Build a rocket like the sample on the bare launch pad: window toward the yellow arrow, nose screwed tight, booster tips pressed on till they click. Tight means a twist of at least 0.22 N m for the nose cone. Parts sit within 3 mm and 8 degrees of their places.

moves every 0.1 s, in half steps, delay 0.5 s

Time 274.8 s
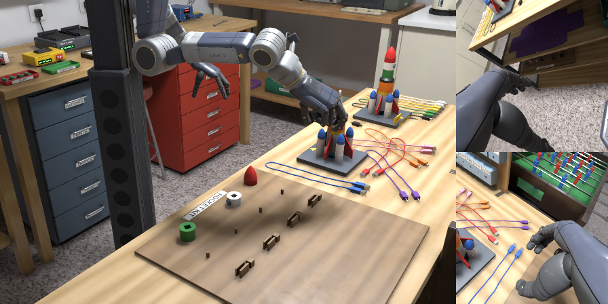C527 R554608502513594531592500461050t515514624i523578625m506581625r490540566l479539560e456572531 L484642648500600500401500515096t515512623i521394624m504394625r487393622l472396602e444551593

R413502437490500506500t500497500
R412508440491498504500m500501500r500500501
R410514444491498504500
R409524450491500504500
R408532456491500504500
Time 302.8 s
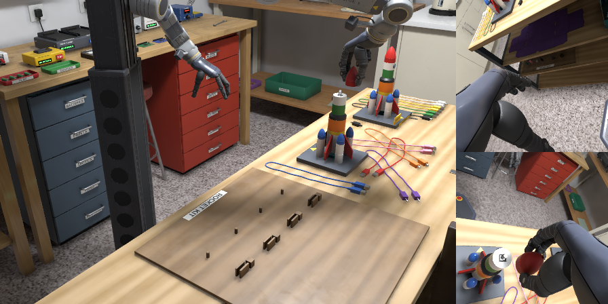C527 R584595548500600500465500594028t514525624i524569625m506568625r490542556l478542551e524528523 L484642648500600500401500515096t515512623i521394624m504394625r487393622l472396602e444550593

hold
R496498500
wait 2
R480500494502500501500
R465502489
R460506486504500502500
R462506487t502513497r499501500e471534469
R474510493e482518482
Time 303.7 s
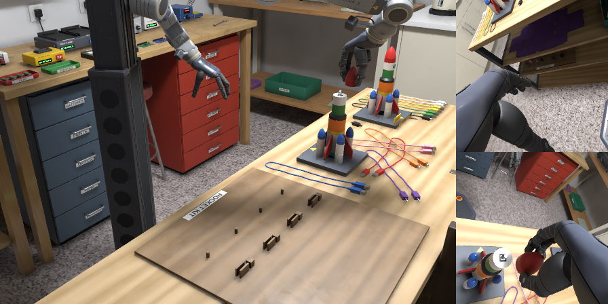C527 R584595548500600500465500594028t514525624i524569625m506568625r490542556l478542551e523528523 L484642648500600500401500515096t515512623i521394624m504394625r487393622l472396602e444550593

R489512499e497504496
R497512501
R497510501
R497510501
R497512501
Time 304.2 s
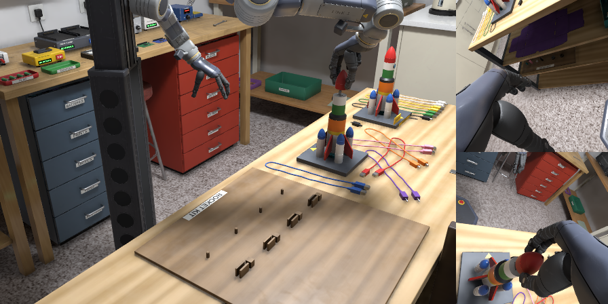C527 R576597545499600502465498594028t515525624i524569625m506568625r490543556l478542551e516538515 L484641648500600500401500515096t515512623i521394624m504394625r487393622l472396602e444550593

hold
R499510502499500502500i498493498m501496499
hold
hold
R497510501500500500500
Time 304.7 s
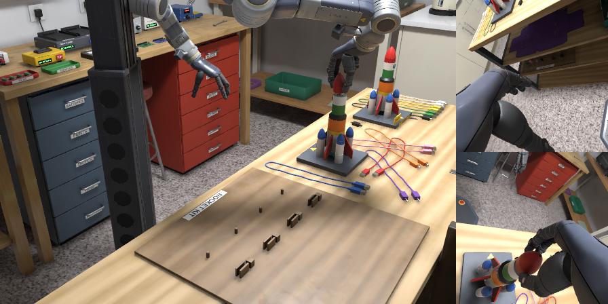C527 R576599545499600502465498594028t515525624i524569625m506568625r490543556l478542551e515539515 L484642648500600500401500515096t515512623i521394624m504394625r487393622l472396602e444550593

hold
hold
R497504501
R497498501
R498496504t499513496
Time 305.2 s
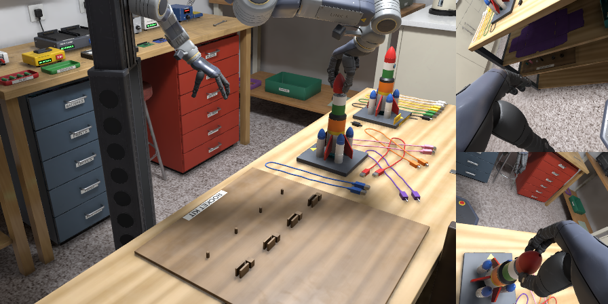C527 R576599545498600502465497594028t516525624i523569625m507568625r490543556l478542551e515539515 L484642648500600500401500515096t515512623i521394624m504394625r487393622l472396602e444550593

R498492504
hold
hold
hold
hold
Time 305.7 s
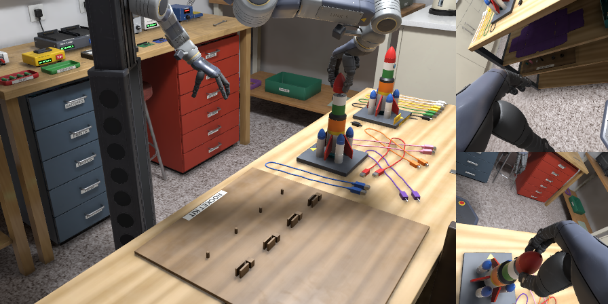C527 R576598545498600502465497594029t516525624i523570625m507568625r490543556l478542551e515539515 L484642648500600500401500515096t515512623i521394624m504394625r487393622l472396602e444550593

Rt502512498
hold
hold
R499500502
R500502500
R500504500
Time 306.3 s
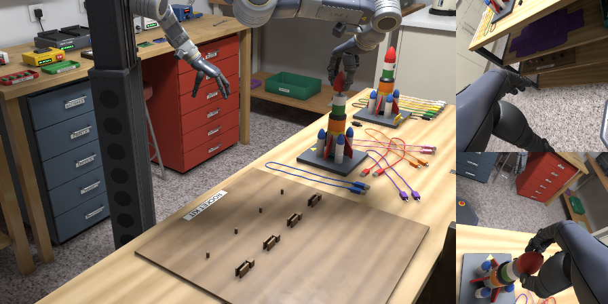C527 R576598545498600502465497594029t514526624i523569625m507569625r490543556l478542551e515539515 L484642648500600500401500515096t515512623i521394624m504394625r487393622l472396602e444550593

R499504502
R499504502
R497506501
R497508501
R497508501
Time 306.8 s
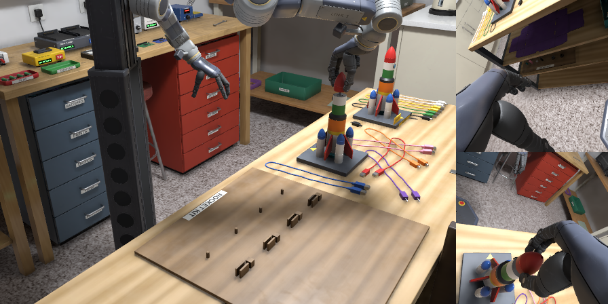C527 R576598545498600502465497594029t514525624i523569625m507569625r490543556l478542551e515539515 L484642648500600500401500515096t515512623i521394624m504394625r487393622l472396602e444550593

hold
hold
hold
hold
hold
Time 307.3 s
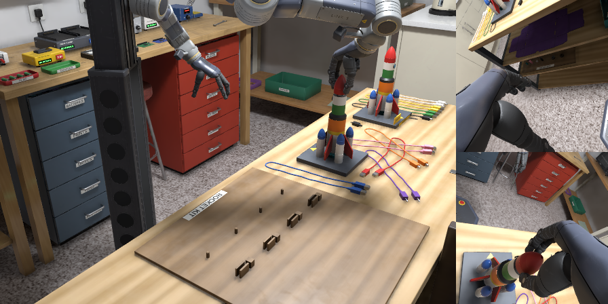C527 R576600545498600502465497594029t515525624i523569625m507569625r490543556l478542551e516538516 L484642648500600500401500515096t515512623i521394624m504394625r487393622l472396602e444550593

R497500501498510499500t502515496i499491498m499494498
R496500503498520499500m499493498
R494500503499528497500
R494502503499540497500
R495502504498566499500
R495502504497594501500
R495502504500608500500
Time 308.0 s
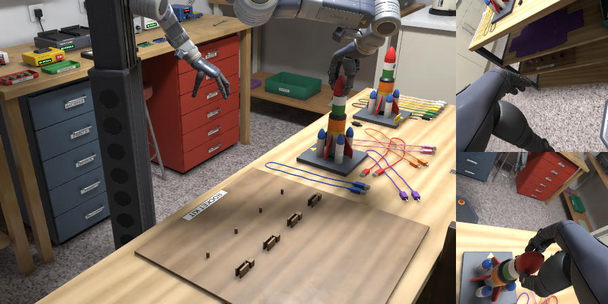C527 R576600546499600501468498595029t515526624i524570625m507569625r490543556l478542551e515539516 L484642648500600500401500515096t515512623i521394624m504394625r487393622l472396602e444550593

R495502504501610498500
R497502505500610500500
R497502505500608500500
R499502506500606500500
R499500506500606500500e463524562
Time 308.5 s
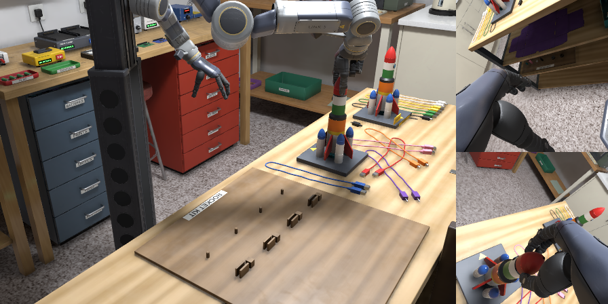C527 R576600545500600499520501598028t514525624i524569625m506568625r490543556l478542551e499554511 L484642648500600500401500515096t515512623i521394624m504394625r487393622l472396602e444550593

R499500506498606499500e482518574
R497502505498604499500t505517495e502506562
R497502505498606499500
R500502504497610501500
R500500504497610501500
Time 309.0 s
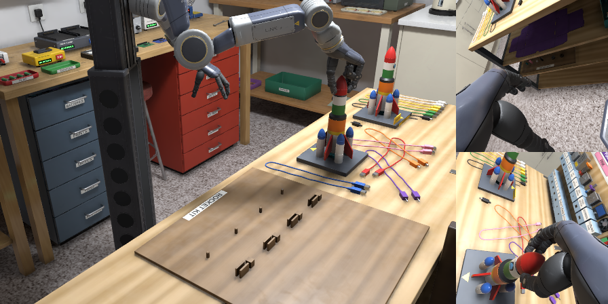C527 R576600545500600500594500535028t513525624i524569625m506568625r490543556l478542551e479567520 L484642648500600500401500515096t515512623i521394624m504394625r487393622l472396602e444550593

R498500504498610499500
R501500503498610499500
R501498503499610502500
R499498502499608502500
R499498502500604500500
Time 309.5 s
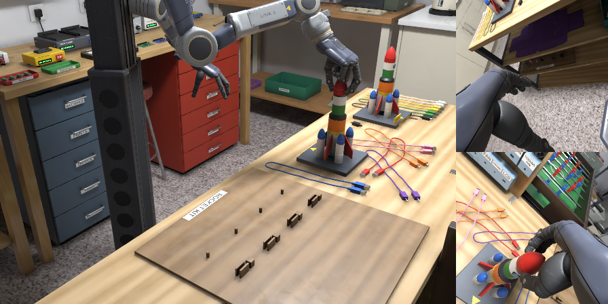C527 R576601545500600500581500441028t514525624i524569625m506568625r490543556l478542551e483567534 L484642648500600500401500515096t515512623i521394624m504394625r487393622l472396602e444550593

R499498502500574500500
R497498501500534500500
Rt504515497
R497498501
hold
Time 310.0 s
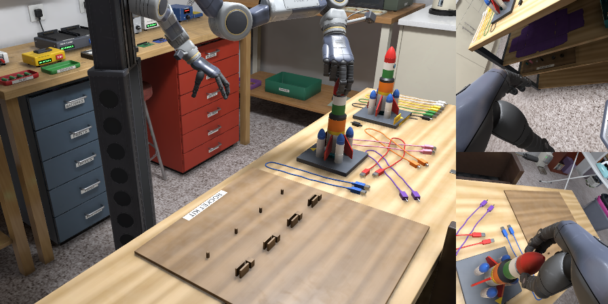C527 R576601546500600500493500400028t514526624i524569625m506568625r490543556l478542551e504554548 L484642648500600500401500515096t515512623i521394624m504394625r487393622l472396602e444550593

hold
hold
R500500500
hold
hold
